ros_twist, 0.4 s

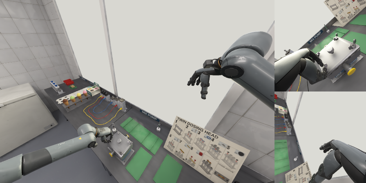R 530 -275 599, 0 0 -100, 100 0 0, 96, tips 17 -13 122, 29 106 123, 6 107 125, -18 107 121. L 516 243 142, -1 1 -100, -75 66 2, 9, tips 22 -29 124, 25 -66 125, 6 -44 72, -13 -40 64. Base. Camera 139 4 835, 83 3 -55, 4 -100 0

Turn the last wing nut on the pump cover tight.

right_twist: {linear: {x: 0.000, y: 0.000, z: 0.000}, angular: {x: 0.00, y: 0.00, z: 0.00}}
right_gripper: {position: 0.096}
right_thumb: {thumb_x: 0.000, thumb_y: 0.000, thumb_z: 0.000}
right_index: {index_x: 0.000, index_y: 0.000, index_z: 0.000}
right_middle: {middle_x: 0.000, middle_y: 0.000, middle_z: 0.000}
right_ring: {ring_x: 0.000, ring_y: 0.000, ring_z: 0.000}
left_twist: {linear: {x: -0.007, y: -0.005, z: 0.073}, angular: {x: 0.00, y: -0.01, z: 0.65}}
left_gripper: {position: 0.037}
left_thumb: {thumb_x: -0.011, thumb_y: 0.052, thumb_z: 0.000}
left_index: {index_x: 0.003, index_y: -0.046, index_z: 0.000}
left_middle: {middle_x: 0.000, middle_y: 0.000, middle_z: 0.004}
left_ring: {ring_x: 0.000, ring_y: 0.000, ring_z: 0.004}
cmd_vel: {linear: {x: 0.000, y: 0.000}, angular: {z: 0.000}}
